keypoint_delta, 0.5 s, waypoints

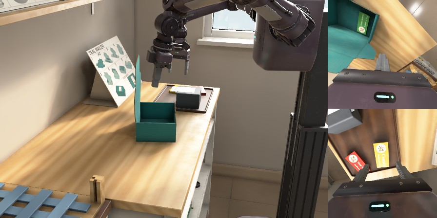R 85 558 2006, 0 100 0, -92 0 38, 80. L -23 410 1310, -17 98 0, 31 6 -95, 0. Base. Camera 1534, 1 36 93, 100 -2 0

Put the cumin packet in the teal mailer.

R499588498501499501500499499 L500500500501500496498500504 B500500500
